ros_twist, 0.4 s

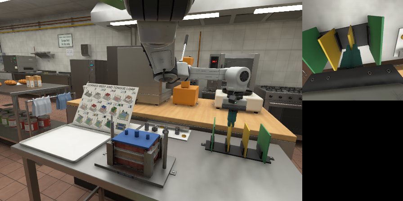R 867 -80 143, 0 0 -100, -20 98 0, 4. Base. Camera 86 -158 400, 81 55 -22, 57 -82 3

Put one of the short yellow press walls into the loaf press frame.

twist: {linear: {x: -0.005, y: 0.005, z: 0.145}, angular: {x: 0.00, y: 0.00, z: 0.00}}
gripper: {position: 0.000}
cmd_vel: {linear: {x: 0.000, y: 0.000}, angular: {z: 0.000}}
